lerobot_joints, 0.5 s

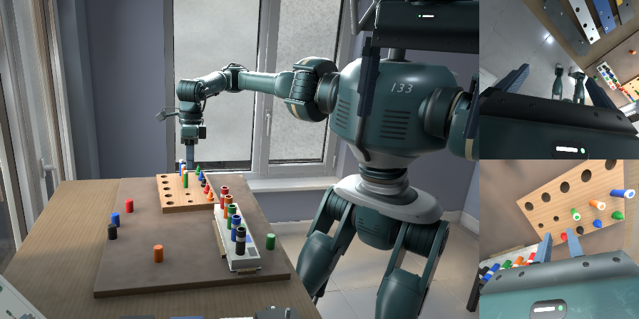R joints 105 95 -107 121 -92 89 -113, 322 -425 135, 1 0 -100, -66 -75 -1, 29. L joints 138 27 -124 65 -49 101 -150, 508 225 423, 0 0 -100, 0 -100 0, 110. Torso joints 380. Base. Camera 950 371 509, -68 -65 -34, -70 71 4
{"right_j1.pos": 105.5, "right_j2.pos": 95.3, "right_j3.pos": -107.0, "right_j4.pos": 121.2, "right_j5.pos": -92.1, "right_j6.pos": 88.9, "right_j7.pos": -112.8, "right_grip.pos": 26, "left_j1.pos": 138.3, "left_j2.pos": 27.3, "left_j3.pos": -123.6, "left_j4.pos": 65.5, "left_j5.pos": -49.3, "left_j6.pos": 101.4, "left_j7.pos": -150.4, "left_grip.pos": 100, "t1.pos": 380.0, "forward.pos": 0.0, "left.pos": 0.0, "turn_left.pos": 0.0}

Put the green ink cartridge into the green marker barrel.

{"right_j1.pos": 107.5, "right_j2.pos": 101.0, "right_j3.pos": -111.6, "right_j4.pos": 118.0, "right_j5.pos": -95.5, "right_j6.pos": 87.3, "right_j7.pos": -121.1, "right_grip.pos": 26, "left_j1.pos": 138.3, "left_j2.pos": 27.3, "left_j3.pos": -123.6, "left_j4.pos": 65.6, "left_j5.pos": -49.4, "left_j6.pos": 101.4, "left_j7.pos": -150.4, "left_grip.pos": 100, "t1.pos": 380.3, "forward.pos": 0.0, "left.pos": 0.0, "turn_left.pos": 0.0}
